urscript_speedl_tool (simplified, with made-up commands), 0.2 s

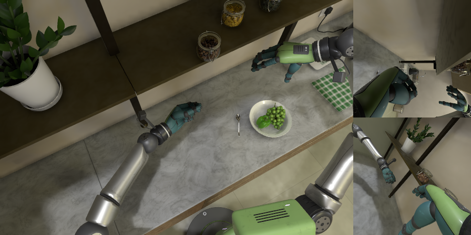R 272 656 467, -29 96 7, -93 -30 23, 96, tips 15 -12 123, 21 106 124, 4 106 125, -13 107 122, -28 103 103. L 40 771 414, 94 -32 15, -3 -51 -86, 0, tips 16 -42 124, 19 -52 123, 5 -38 116, -10 -43 56, -22 -42 51. Camera 2173, -4 90 44, 100 5 0

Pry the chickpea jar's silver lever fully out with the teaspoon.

right: speedl(in_tool([-0.014, -0.131, 0.179, 0.27, -0.03, -0.11]), a=5)
right: rq_move(0)
right: set_thumb([0.000, 0.000, 0.000])
right: set_index([0.000, 0.000, 0.000])
right: set_middle([0.000, 0.000, 0.000])
right: set_ring([0.000, 0.000, 0.000])
right: set_little([0.000, 0.000, 0.000])
left: speedl(in_tool([-0.034, -0.001, -0.029, -0.33, 0.23, -0.53]), a=5)
left: rq_move(255)
left: set_thumb([0.000, 0.000, 0.000])
left: set_index([0.000, 0.000, 0.000])
left: set_middle([0.000, 0.000, 0.000])
left: set_ring([0.000, 0.000, 0.000])
left: set_little([0.000, 0.000, 0.000])
